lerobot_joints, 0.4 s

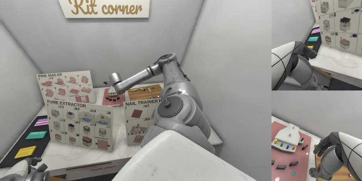R joints 51 79 -75 119 42 -86 124, 575 -474 116, 0 -1 -100, 46 -89 1, 41, tips 14 22 134, 25 79 135, 7 80 135, -11 43 72. L joints 13 9 -34 138 -9 -114 34, 468 134 133, 0 0 -100, -100 0 0, 104, tips 9 10 133, 25 -112 135, 6 -113 135, -11 -113 131. Torso joints 794. Base. Head -53 41. Camera 106 -69 660, 45 -60 -66, -80 -61 0
{"right_j1.pos": 50.6, "right_j2.pos": 79.2, "right_j3.pos": -75.0, "right_j4.pos": 118.6, "right_j5.pos": 41.7, "right_j6.pos": -86.4, "right_j7.pos": 123.8, "right_grip.pos": 40, "right_thumb_x.pos": 13.9, "right_thumb_y.pos": 21.8, "right_thumb_z.pos": 133.9, "right_index_x.pos": 25.3, "right_index_y.pos": 79.3, "right_index_z.pos": 135.2, "right_middle_x.pos": 6.8, "right_middle_y.pos": 79.5, "right_middle_z.pos": 135.5, "right_ring_x.pos": -10.9, "right_ring_y.pos": 43.3, "right_ring_z.pos": 71.8, "left_j1.pos": 13.0, "left_j2.pos": 9.0, "left_j3.pos": -33.5, "left_j4.pos": 138.3, "left_j5.pos": -8.7, "left_j6.pos": -113.9, "left_j7.pos": 33.9, "left_grip.pos": 100, "left_thumb_x.pos": 8.8, "left_thumb_y.pos": 9.9, "left_thumb_z.pos": 133.1, "left_index_x.pos": 24.9, "left_index_y.pos": -112.5, "left_index_z.pos": 134.8, "left_middle_x.pos": 6.5, "left_middle_y.pos": -112.6, "left_middle_z.pos": 135.3, "left_ring_x.pos": -11.4, "left_ring_y.pos": -113.3, "left_ring_z.pos": 131.3, "t1.pos": 793.7, "forward.pos": 0.0, "left.pos": 0.0, "turn_left.pos": 0.0, "pan.pos": -52.7, "tilt.pos": 41.3}

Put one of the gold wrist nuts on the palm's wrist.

{"right_j1.pos": 47.1, "right_j2.pos": 87.4, "right_j3.pos": -78.0, "right_j4.pos": 124.8, "right_j5.pos": 32.9, "right_j6.pos": -72.2, "right_j7.pos": 114.4, "right_grip.pos": 40, "right_thumb_x.pos": 13.6, "right_thumb_y.pos": 22.1, "right_thumb_z.pos": 133.8, "right_index_x.pos": 25.2, "right_index_y.pos": 79.5, "right_index_z.pos": 135.1, "right_middle_x.pos": 6.9, "right_middle_y.pos": 79.6, "right_middle_z.pos": 135.5, "right_ring_x.pos": -10.9, "right_ring_y.pos": 43.3, "right_ring_z.pos": 72.2, "left_j1.pos": 13.1, "left_j2.pos": 9.0, "left_j3.pos": -33.5, "left_j4.pos": 138.3, "left_j5.pos": -8.7, "left_j6.pos": -113.9, "left_j7.pos": 33.9, "left_grip.pos": 100, "left_thumb_x.pos": 8.8, "left_thumb_y.pos": 9.9, "left_thumb_z.pos": 133.1, "left_index_x.pos": 24.9, "left_index_y.pos": -112.5, "left_index_z.pos": 134.8, "left_middle_x.pos": 6.5, "left_middle_y.pos": -112.6, "left_middle_z.pos": 135.3, "left_ring_x.pos": -11.4, "left_ring_y.pos": -113.3, "left_ring_z.pos": 131.3, "t1.pos": 793.7, "forward.pos": 0.1, "left.pos": 0.0, "turn_left.pos": 0.0, "pan.pos": -52.5, "tilt.pos": 41.3}
